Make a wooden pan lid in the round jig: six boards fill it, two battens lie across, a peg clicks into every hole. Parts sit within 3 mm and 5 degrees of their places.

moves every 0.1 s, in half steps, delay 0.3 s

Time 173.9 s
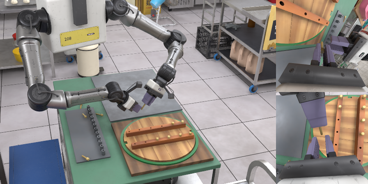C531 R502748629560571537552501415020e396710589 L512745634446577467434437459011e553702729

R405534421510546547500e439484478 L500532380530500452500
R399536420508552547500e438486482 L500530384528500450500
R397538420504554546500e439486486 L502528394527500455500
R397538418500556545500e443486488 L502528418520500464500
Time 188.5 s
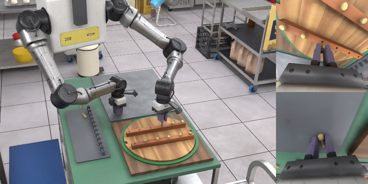C531 R475785671500600500553500415020e416725617 L533764625500600500415500447011e551703703

hold
L500506502
hold
hold
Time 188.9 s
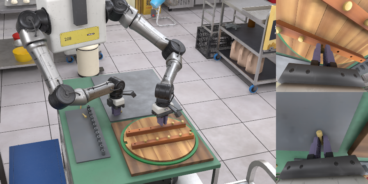C531 R473785670500600500553500415007e414725615 L533768625500600500415500447011e550705703

L500506502500500500513
hold
hold
hold
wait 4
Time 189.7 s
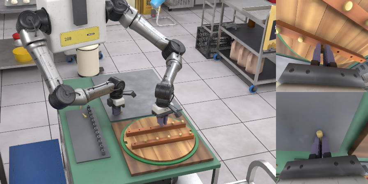C531 R474785670500600500553500415005e414725615 L533768625500600500415500447011e549705703

R500492500 L500490498
R500478500 L498478498
R500460500 L491476493
R500442500e509480482 L482486487
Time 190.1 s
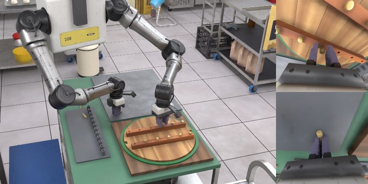C531 R474785670500600500553500415005e414725615 L533769625500600500415500447024e549705703

R505444491503500495500e506478477 L479504485
R515460479506500489500 L488520490
R530476460514500477500 L498528498
R548478437526500461500 L501536504
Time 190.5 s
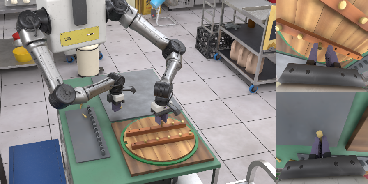C531 R473777670500600500553500415005e415723613 L531765624500600500415500447024e549704702

R562472414532500450500 L496536503
R570466403535500443500
R569466407535500443500 L496506503498502502500
R557470417530500450500 L492484503497502505500
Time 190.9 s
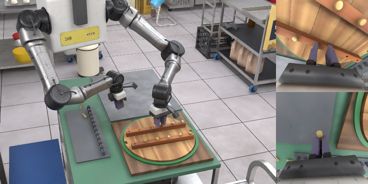C531 R480770662517598511553500415005e409720604 L530768623500600500415500447024e548706700

R542476440522502464500 L478464514492500514500e517486528
R526486463512502478500 L460456529482500527500e522486555
R513494483 L439460545475500541500
R504500497502500498500 L419460559468500552500
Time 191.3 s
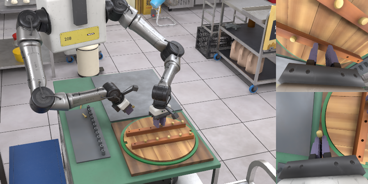C531 R494763643552579533554501416005e395718595 L529768623499600500415499447024e548706701

L415456559465500557500
L424458556468500552500
L440466543475500541500
L464480525484500525500
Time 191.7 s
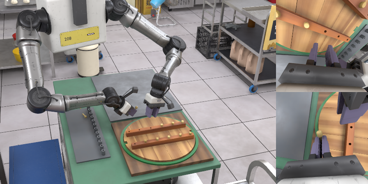C531 R498761637560571537553500415005e394717594 L516759631472594482420467450024e552704717

L484492511
L496496503499500504500
L500500500
hold
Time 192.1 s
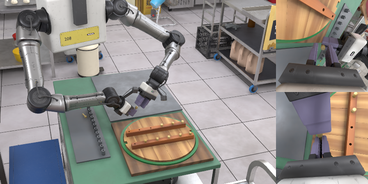C531 R498761638560571537553500415005e394717594 L504752641447578466434437459024e552703733

hold
hold
L489514494
L482524489500502500476
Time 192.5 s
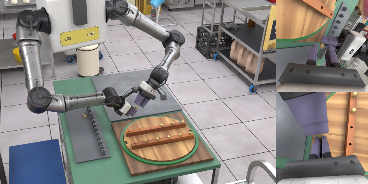C531 R498761638560571537553500415005e394717594 L503752641445577466435436459024e552703734

L484520491
L493508495
hold
L500502500
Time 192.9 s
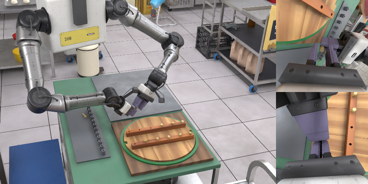C531 R498761638559571537553500415005e394717594 L501755639445576467435436460024e551706732

hold
L500500500
hold
hold
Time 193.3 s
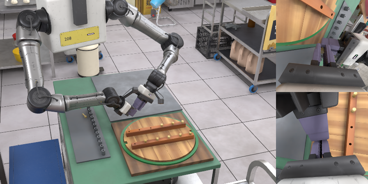C531 R498761638560571537553500415005e394717594 L500756639445577466435436460011e550707732

R500500500500500500511
hold
hold
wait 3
R493492495 L502494502
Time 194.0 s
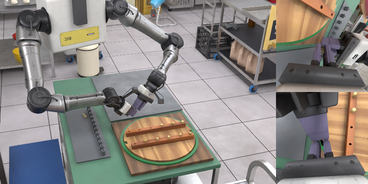C531 R498761638560571537553500415016e393717594 L500755639445577466435436460011e550707732

R480476487 L509486507
R475472484 L511484506
R482480489e483484483 L509490505
R486490500498498500500 L508496497501500496500
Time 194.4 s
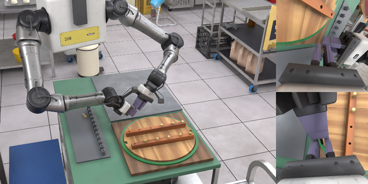C531 R497759637560571537553500415016e393717593 L501755640445577466435436460011e550706732

R480500512492494501500 L514502487506500487500
R461510531485488505496 L523508470516500475500
R436514554475480508500 L538512451527500459500
R416518565468474512500 L550512439534500447500
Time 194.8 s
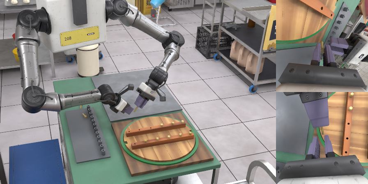C531 R492756636559572537554499416016e389714590 L503753640447578467433438459011e551704733

R403522574464468514500 L555512434535500443500
R398522581464464516500 L549514443532498448500
R399522583467462518500 L537516457523498459500
R399522583469462518500 L524518474516500475500e490494445
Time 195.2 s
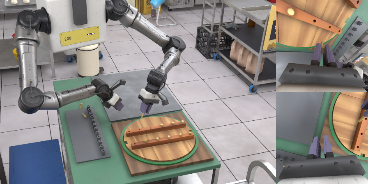C531 R477759647549582530567487427012e386715590 L512755629474595485419470450011e551705716

R399522583471460519500 L512518490
R399522583471460521500e544520531 L504512497501500496500
R399520583474458523500
R400522580476460524500
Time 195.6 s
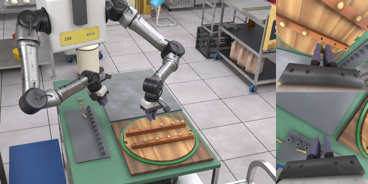C531 R455764665531593519586481452012e387718593 L519759621499600500415499447011e548704697

R404524576478460524500
R418532565483466521500
R441546547489476518500
R464544529494484511500
